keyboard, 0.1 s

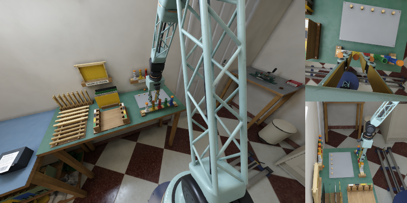R 7 581 687, -5 99 13, 93 0 37, 35. Camera 710, 0 66 75, 100 0 0

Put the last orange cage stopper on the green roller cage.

> a2 r5 w9
